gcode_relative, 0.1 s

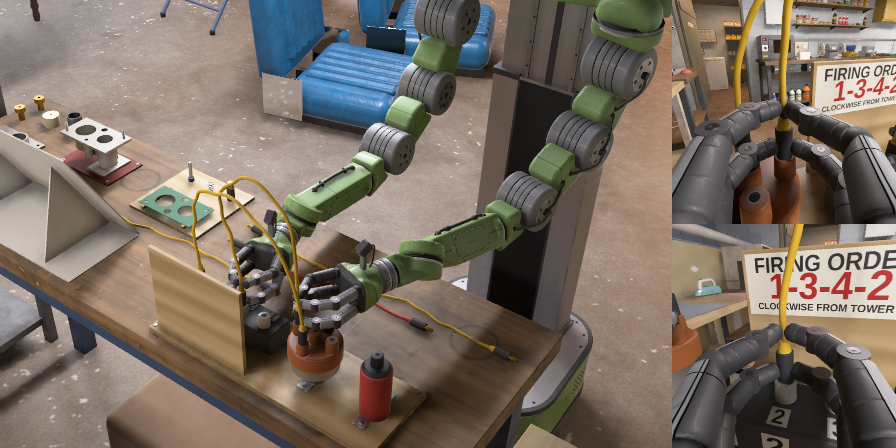R 838 -149 108, 97 25 3, 25 -97 -1, 0, tips 19 -8 148, 18 8 148, -18 12 144, -18 -11 144. L 853 -5 151, 94 -35 3, -35 -94 -4, 1, tips 18 7 146, 18 -10 148, -18 -11 144, -18 13 145. Base. Camera 1765 708 1192, -65 -46 -60, -59 81 1

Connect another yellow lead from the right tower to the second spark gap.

T1 G91 G1 X-0.1 Y0.0 Z3.0 A0.0 B0.0 C0.0 S0.2
T2 G91 G1 X0.4 Y-0.4 Z2.0 A0.0 B0.0 C0.0 S0.0
